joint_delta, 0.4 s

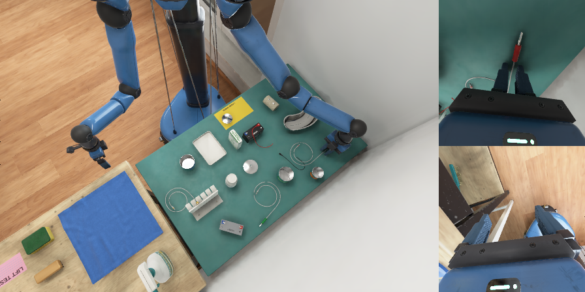R joints 23 14 105 2 -110 -140, 500 -384 18, 15 -3 -99, -87 -48 -11, 94. L joints 55 46 50 10 -99 -106, 451 680 14, 11 -15 -98, 79 61 0, 19. Torso joints 618. Base. Camera 800 157 1131, -31 1 -95, -1 100 1

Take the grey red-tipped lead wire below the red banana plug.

R499500500500500500500 L500500498500502500483 B500500500
